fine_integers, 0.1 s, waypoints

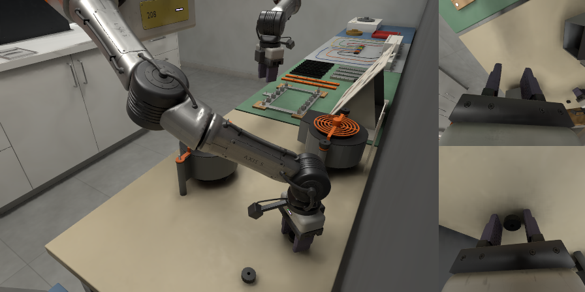R 628 -247 14, 0 0 -100, -76 65 0, 42. L 341 206 205, 0 0 -100, 84 -54 0, 38. Base. Camera 711 -693 535, -45 71 -54, 85 53 -1
62790,-24688,1374,13047,-28528,22,4225,34067,20559,20482,-27539,-15107,14,3779,0,0,0

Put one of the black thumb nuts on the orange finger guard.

62798,-24679,1409,13045,-28534,26,0,34087,20584,20484,-27587,-15025,8,3780,-11,20,-7
